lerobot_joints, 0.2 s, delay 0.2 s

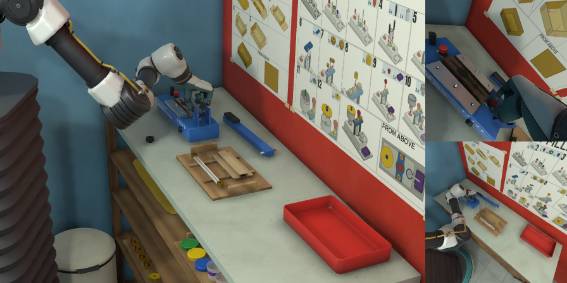R joints -1 40 95 9 -69 55, 425 -522 75, 0 -2 -100, 68 -73 2, 2, tips 14 34 124, 16 58 125, 7 45 63, -10 43 56, -22 41 51. Torso joints 431. Base. Camera -1475 -768 859, 90 9 -42, 10 -99 0
{"j1.pos": -1.0, "j2.pos": 39.6, "j3.pos": 94.9, "j4.pos": 8.5, "j5.pos": -69.5, "j6.pos": 54.7, "grip.pos": 2, "thumb_x.pos": 14.4, "thumb_y.pos": 34.4, "thumb_z.pos": 123.9, "index_x.pos": 15.9, "index_y.pos": 58.1, "index_z.pos": 124.7, "middle_x.pos": 6.6, "middle_y.pos": 44.9, "middle_z.pos": 63.2, "ring_x.pos": -10.2, "ring_y.pos": 43.1, "ring_z.pos": 56.0, "little_x.pos": -22.0, "little_y.pos": 41.3, "little_z.pos": 51.1, "t1.pos": 431.0, "forward.pos": 0.0, "left.pos": 0.0, "turn_left.pos": 0.0}

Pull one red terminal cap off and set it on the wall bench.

{"j1.pos": -9.6, "j2.pos": 46.6, "j3.pos": 98.0, "j4.pos": 13.6, "j5.pos": -56.8, "j6.pos": 66.9, "grip.pos": 0, "thumb_x.pos": 20.9, "thumb_y.pos": 74.0, "thumb_z.pos": 102.0, "index_x.pos": 24.2, "index_y.pos": 22.0, "index_z.pos": 102.7, "middle_x.pos": 6.6, "middle_y.pos": 44.9, "middle_z.pos": 63.0, "ring_x.pos": -10.2, "ring_y.pos": 43.0, "ring_z.pos": 56.2, "little_x.pos": -21.6, "little_y.pos": 41.2, "little_z.pos": 51.0, "t1.pos": 431.1, "forward.pos": 0.0, "left.pos": 0.1, "turn_left.pos": 0.0}
